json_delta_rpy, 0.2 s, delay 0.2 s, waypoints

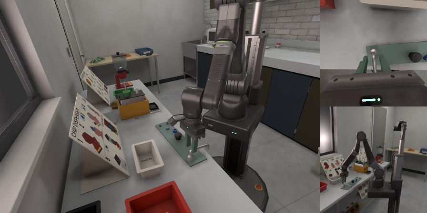R 450 -25 81, 6 -2 -100, -40 -92 0, 34. Base. Camera 923 271 564, -65 -61 -45, -65 75 -9

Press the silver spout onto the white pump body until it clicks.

{"arm": {"position": {"x": 0.9, "y": -1.0, "z": -20.1}, "rotation": {"roll": 0.1, "pitch": 0.4, "yaw": 0.0}}, "base": {"forward": -0.3, "left": -0.2, "turn_left": 0.0}}
